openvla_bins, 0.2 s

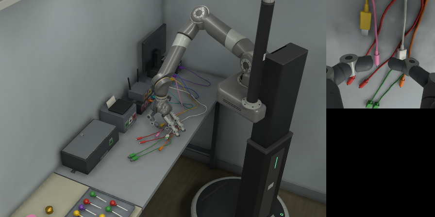R -14 104 2341, -2 87 50, 85 27 -44, 23, tips 0 -24 158, 30 125 157, 0 22 160, -30 125 157. Base. Camera 1523, 1 -80 -60

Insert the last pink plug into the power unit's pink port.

125 136 133 126 119 122 22 128 132 128 128 128 128 128 124 128 128 128 128 128 128 128
